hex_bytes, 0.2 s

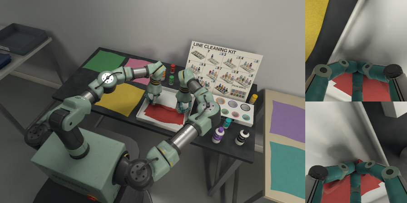R 180 919 709, 0 98 -19, 16 -18 -97, 4, tips 0 -11 144, 8 4 143, -10 4 144. L -1 919 779, -13 98 -13, 76 18 63, 2, tips 0 9 143, 7 -1 142, -12 -4 145. Base. Camera 946, 0 76 65, 100 0 0

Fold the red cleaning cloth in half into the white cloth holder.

800800800800800800CCA8007B480D85583680B7B883580E800800800800800800CC28008688248737B88267987BD829800800800
